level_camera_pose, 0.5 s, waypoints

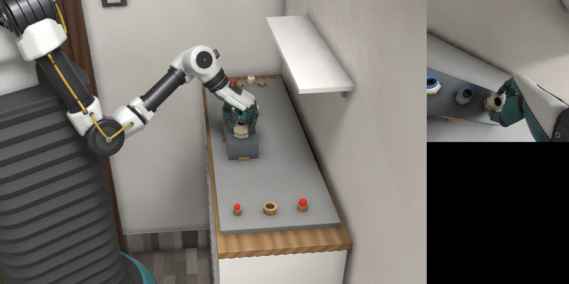R 53 697 1166, 1 100 1, 98 0 -19, 21, tips 15 23 124, 15 72 125, 6 45 63, -10 42 56, -22 42 51. Base. Camera 796, -2 54 84, 100 3 0
R513674542501600501598500481021t500500500i500500500m500500500r500500500l500500500 B500500500

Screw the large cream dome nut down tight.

R514674542500600500591500458025t500497500i500504500m500499501l501499501
